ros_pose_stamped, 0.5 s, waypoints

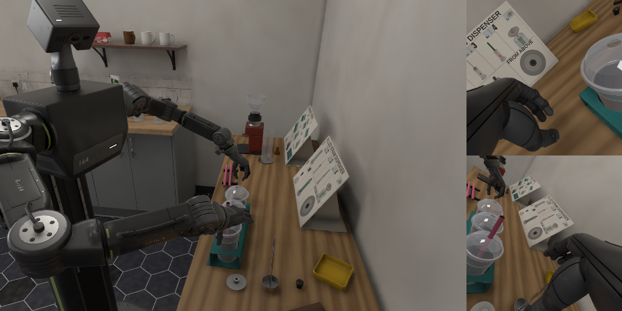R 555 6 264, 0 28 -96, 34 90 27, 81, tips 13 -12 103, 18 87 105, 3 91 105, -11 91 102, -23 88 86. L 408 484 144, 1 -11 -99, -99 -11 0, 18, tips 13 -24 105, 20 -55 105, 6 -55 105, -8 -33 56, -18 -33 50. Base. Camera 786 -600 808, -32 84 -43, 93 37 2
right_pose: {position: {x: 0.5551, y: 0.0061, z: 0.2644}, orientation: {x: -0.171, y: -0.975, z: -0.141, w: 0.024}}
right_gripper: {position: 0.0806}
right_thumb: {thumb_x: 0.0127, thumb_y: -0.0119, thumb_z: 0.1028}
right_index: {index_x: 0.0178, index_y: 0.0866, index_z: 0.1050}
right_middle: {middle_x: 0.0032, middle_y: 0.0910, middle_z: 0.1048}
right_ring: {ring_x: -0.0107, ring_y: 0.0907, ring_z: 0.1020}
right_little: {little_x: -0.0231, little_y: 0.0878, little_z: 0.0857}
left_pose: {position: {x: 0.4079, y: 0.4839, z: 0.1441}, orientation: {x: 0.743, y: -0.667, z: 0.043, w: 0.038}}
left_gripper: {position: 0.0176}
left_thumb: {thumb_x: 0.0126, thumb_y: -0.0244, thumb_z: 0.1046}
left_index: {index_x: 0.0197, index_y: -0.0546, index_z: 0.1054}
left_middle: {middle_x: 0.0055, middle_y: -0.0547, middle_z: 0.1051}
left_ring: {ring_x: -0.0080, ring_y: -0.0335, ring_z: 0.0556}
left_little: {little_x: -0.0181, little_y: -0.0331, little_z: 0.0498}
base: {forward: 0.0000, left: 0.0000, turn_left: 0.000}

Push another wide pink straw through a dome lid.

right_pose: {position: {x: 0.5551, y: 0.0060, z: 0.2644}, orientation: {x: -0.171, y: -0.975, z: -0.141, w: 0.024}}
right_thumb: {thumb_x: 0.0124, thumb_y: -0.0123, thumb_z: 0.1020}
right_index: {index_x: 0.0179, index_y: 0.0895, index_z: 0.1040}
right_middle: {middle_x: 0.0030, middle_y: 0.0902, middle_z: 0.1046}
right_ring: {ring_x: -0.0107, ring_y: 0.0909, ring_z: 0.1019}
right_little: {little_x: -0.0233, little_y: 0.0891, little_z: 0.0849}
left_pose: {position: {x: 0.3453, y: 0.5816, z: 0.0888}, orientation: {x: 0.748, y: -0.612, z: -0.256, w: -0.029}}
left_gripper: {position: 0.0178}
left_thumb: {thumb_x: 0.0125, thumb_y: -0.0243, thumb_z: 0.1046}
left_index: {index_x: 0.0196, index_y: -0.0541, index_z: 0.1054}
left_middle: {middle_x: 0.0055, middle_y: -0.0539, middle_z: 0.1051}
left_ring: {ring_x: -0.0081, ring_y: -0.0334, ring_z: 0.0556}
left_little: {little_x: -0.0179, little_y: -0.0331, little_z: 0.0493}
